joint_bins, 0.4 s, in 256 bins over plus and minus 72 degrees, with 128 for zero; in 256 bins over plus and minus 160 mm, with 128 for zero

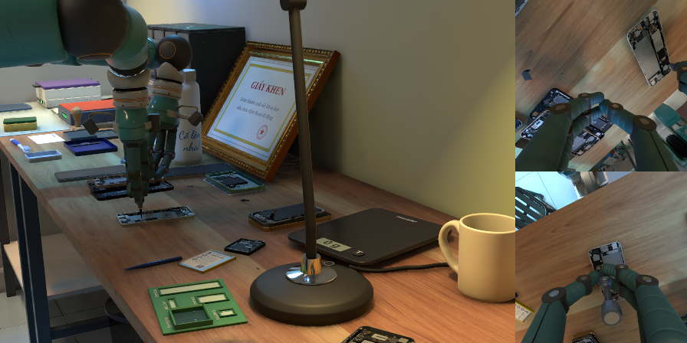R joints 114 52 -87 100 93 -77 1, 509 -91 60, 0 0 -100, 34 94 0, 3, tips 0 -9 145, 12 9 146, -12 13 145. L joints 108 31 -73 51 -78 94 -95, 580 46 54, -29 -12 -95, -70 -65 29, 0, tips 0 6 145, 12 -4 146, -12 -3 146. Torso joints 382. Base. Camera 172 -1256 391, 43 87 -25, 90 -45 -2

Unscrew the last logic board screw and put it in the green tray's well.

128 128 128 128 128 128 128 0 128 125 130 128 130 129 128 130 130 128 128 128 128 128 128 128 0 128 128 128 128 128 128 128 128 128 128 128 128 128
